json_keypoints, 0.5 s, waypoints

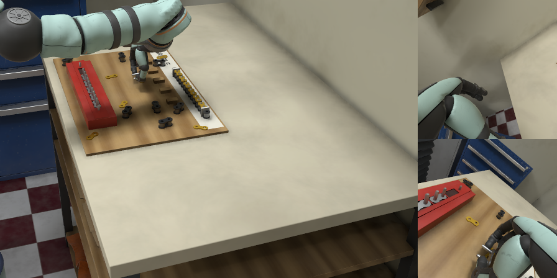R 477 -447 852, -15 7 -99, 38 92 0, 7, tips 14 24 91, 15 52 91, 6 36 57. L 466 -56 1175, 0 0 -100, -100 0 0, 81, tips 13 10 103, 18 -89 104, 3 -90 105. Camera -212 -1378 1426, 59 60 -54, 73 -69 4
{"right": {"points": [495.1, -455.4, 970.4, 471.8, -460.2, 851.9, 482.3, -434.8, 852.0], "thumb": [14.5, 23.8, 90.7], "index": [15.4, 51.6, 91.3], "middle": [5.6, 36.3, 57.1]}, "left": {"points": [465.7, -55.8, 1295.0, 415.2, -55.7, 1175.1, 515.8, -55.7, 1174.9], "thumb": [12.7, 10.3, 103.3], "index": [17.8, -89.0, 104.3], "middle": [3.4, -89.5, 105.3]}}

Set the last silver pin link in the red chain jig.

{"right": {"points": [495.7, -517.0, 939.5, 440.2, -453.9, 853.2, 456.7, -442.5, 853.3], "thumb": [14.8, 26.4, 89.3], "index": [15.8, 48.5, 90.2], "middle": [5.6, 36.8, 54.8]}, "left": {"points": [465.7, -56.0, 1294.9, 415.3, -55.9, 1175.0, 515.9, -55.9, 1174.8]}}
